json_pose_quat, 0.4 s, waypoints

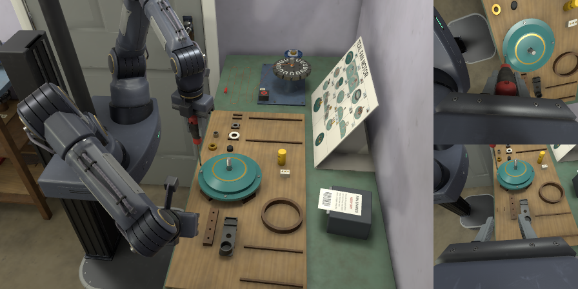R 389 -419 212, 1 71 -71, 100 -2 0, 50. L 364 -109 225, -1 1 -100, 94 -35 -1, 31. Base. Camera 605 -986 958, -15 74 -66, 99 15 -6
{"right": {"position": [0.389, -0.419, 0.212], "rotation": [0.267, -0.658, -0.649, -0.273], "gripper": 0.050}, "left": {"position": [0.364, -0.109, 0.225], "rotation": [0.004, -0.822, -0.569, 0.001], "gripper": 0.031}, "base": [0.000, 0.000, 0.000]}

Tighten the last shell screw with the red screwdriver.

{"left": {"position": [0.362, -0.110, 0.221], "rotation": [0.001, -0.764, -0.646, 0.000], "gripper": 0.000}}
